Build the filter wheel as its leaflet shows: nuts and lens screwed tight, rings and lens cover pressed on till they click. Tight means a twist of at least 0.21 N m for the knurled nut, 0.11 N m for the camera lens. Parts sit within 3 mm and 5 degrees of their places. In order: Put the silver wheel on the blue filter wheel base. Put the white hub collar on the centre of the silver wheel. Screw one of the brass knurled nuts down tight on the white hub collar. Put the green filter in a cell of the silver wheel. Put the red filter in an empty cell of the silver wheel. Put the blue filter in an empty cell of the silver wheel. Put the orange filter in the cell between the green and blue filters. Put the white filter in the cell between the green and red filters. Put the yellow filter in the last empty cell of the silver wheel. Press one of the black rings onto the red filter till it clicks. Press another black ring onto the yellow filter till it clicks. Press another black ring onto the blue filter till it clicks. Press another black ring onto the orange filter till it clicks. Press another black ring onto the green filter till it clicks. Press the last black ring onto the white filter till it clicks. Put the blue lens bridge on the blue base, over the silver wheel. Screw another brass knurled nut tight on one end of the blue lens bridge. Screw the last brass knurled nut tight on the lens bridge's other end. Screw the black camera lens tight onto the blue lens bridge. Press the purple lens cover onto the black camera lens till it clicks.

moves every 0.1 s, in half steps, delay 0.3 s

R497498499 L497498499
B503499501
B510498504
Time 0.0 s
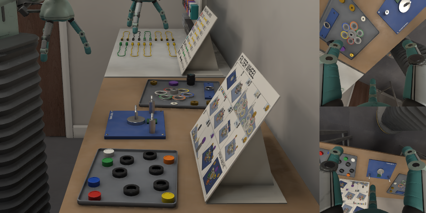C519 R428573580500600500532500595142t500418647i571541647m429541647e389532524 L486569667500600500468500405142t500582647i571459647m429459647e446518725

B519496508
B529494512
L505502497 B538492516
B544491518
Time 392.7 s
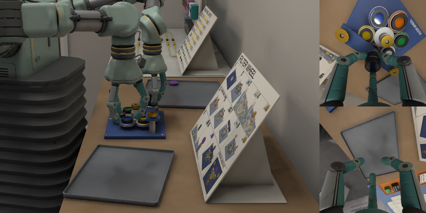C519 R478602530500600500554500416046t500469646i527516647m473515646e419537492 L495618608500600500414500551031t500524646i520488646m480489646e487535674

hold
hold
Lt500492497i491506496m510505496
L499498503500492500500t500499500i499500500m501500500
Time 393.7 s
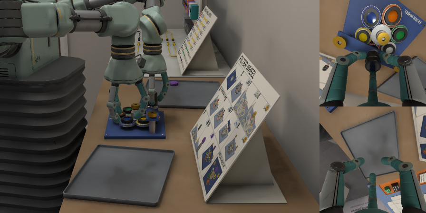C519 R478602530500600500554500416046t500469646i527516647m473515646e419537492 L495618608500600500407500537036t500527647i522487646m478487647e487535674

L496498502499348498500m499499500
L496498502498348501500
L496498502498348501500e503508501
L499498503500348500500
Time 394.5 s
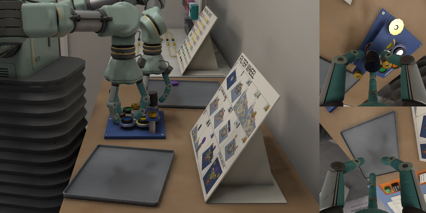C519 R478602530500600500554500416046t500469646i527516647m473515646e419537492 L495618608500600500488500401045t500530647i526485646m473485647e488538675

L497498504500350500500
L497498504500350500500
L498496501500348500500
L498496501500356500500
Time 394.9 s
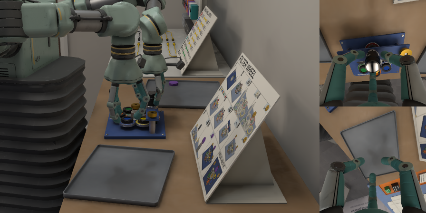C519 R478602530500600500554500416046t500469646i527516647m473515646e419537492 L495618608500600500560500420045t500530647i526485646m473485647e488540676

L498498501500396500500
L497498504500442500500
hold
hold
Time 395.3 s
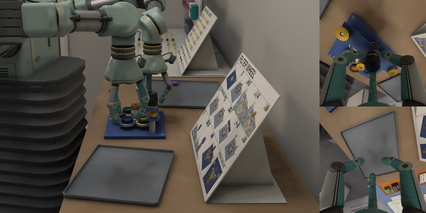C519 R478602530500600500554500416046t500469646i527516647m473515646e419537492 L495618608500600500600500491045t500530647i526485646m473485647e489542676

hold
L498498501
Lt500495500i496502500m505503500
L498498501500502500500
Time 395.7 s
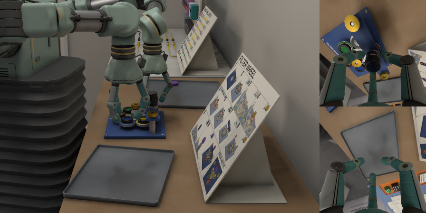C519 R478602530500600500554500416046t500469646i527516647m473515646e419537492 L495618608500600500600500507045t500530647i526485646m473485647e489542676

L499498503500504500500t500495500i496502500m505503500
Lt500495500i496502500m505503500
L497498504499526498500t500495500i496502500m505503500
L497498504499566498500t500497499i497502499m505502498
L497498504500606500500t500492496i490507495m512506494
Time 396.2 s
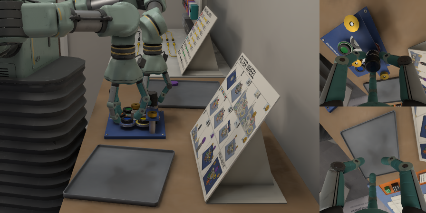C519 R478602530500600500554500416046t500469646i527516647m473515646e419537492 L495618608500600500600500506035t500525647i522487647m478488647e489542676

L496498502500630500500t500486493i483511491m519510490
L498498501500638500500t500484493i482511491m521511489
L499496503500642500500
L499496503500644500500
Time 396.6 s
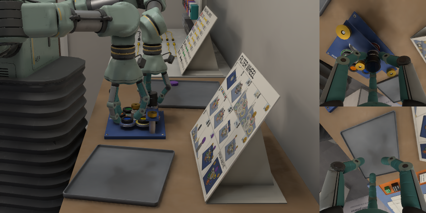C519 R478603530500600500554500416046t500469646i527516647m473515646e419537492 L495618608500600500591500459032t500524646i521488646m479489647e489541676

L497496504500644500500
L497496504500642500500
L497496504500642500500
L499496503500642500500
